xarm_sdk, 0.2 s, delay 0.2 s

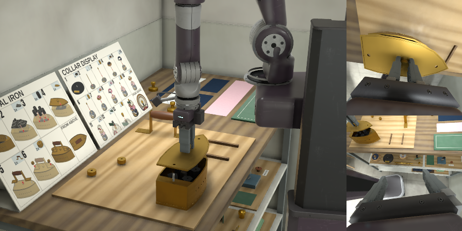R 352 -81 263, -1 68 -73, 100 1 -1, 94. L 35 404 146, 0 -1 -100, 96 -26 1, 21. Base. Camera -1384 240 818, 92 13 -37, 14 -99 1
right.set_servo_cartesian([351.6, -81.3, 263.0, -179.4, -43.0, 90.0])
right.set_gripper_position(850)
left.set_servo_cartesian([35.3, 403.8, 146.5, 179.7, 0.5, 74.8])
left.set_gripper_position(192)
base.move(0.0, 0.0, 0.0)

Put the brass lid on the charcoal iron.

right.set_servo_cartesian([351.9, -81.1, 262.9, -179.4, -43.0, 90.0])
left.set_servo_cartesian([27.6, 405.9, 141.7, 180.1, 0.5, 75.4])
left.set_gripper_position(98)
base.move(0.0, -0.1, 0.0)
